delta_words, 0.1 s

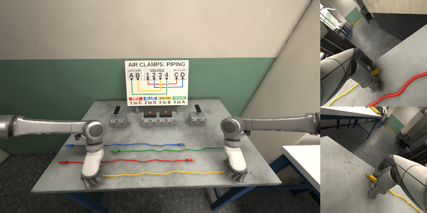R 334 577 220, 0 100 0, 3 0 -100, 13, tips 16 29 122, 18 71 122, 7 47 80, -11 43 71. L -290 578 200, 1 100 0, -3 0 100, 13, tips 16 -29 121, 18 -71 122, 6 -47 80, -11 -43 71. Base. Camera 580, 0 63 78, 100 0 0

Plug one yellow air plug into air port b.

R right 1 down 5 away 1 tipaway 0 close 2t501503501i500499502m500500500r500500500 L down 4 away 1 tipaway 0 close 10t500490498i501509498m500500498r500500498 B500500500
